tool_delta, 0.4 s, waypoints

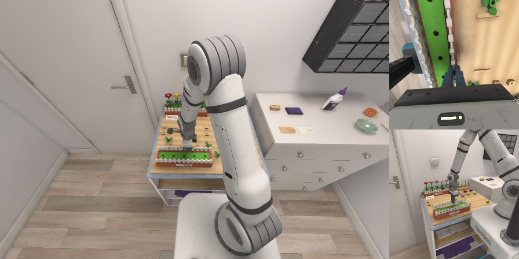R -34 698 430, 0 100 0, 1 0 100, 7. Base. Head 2 51. Camera 793, 0 78 63, 100 0 0

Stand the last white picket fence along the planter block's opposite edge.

R500500510500500500498 B500500500 E499500
